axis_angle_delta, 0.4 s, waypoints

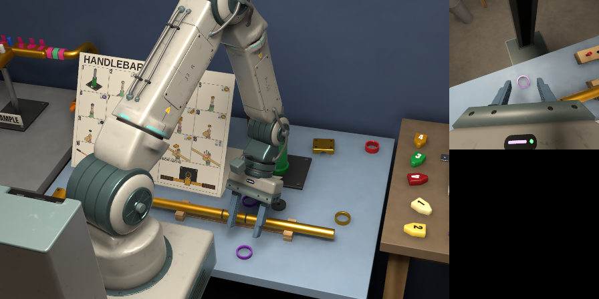R 325 -133 850, -51 12 -85, 24 97 -1, 54. Base. Camera -603 -460 1860, 73 28 -63, 31 -95 -6

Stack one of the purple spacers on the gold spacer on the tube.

position: -1.2 0.0 -1.9; rotation: -0.71 -0.69 0.14 0.1
base: 0.0 0.0 0.0
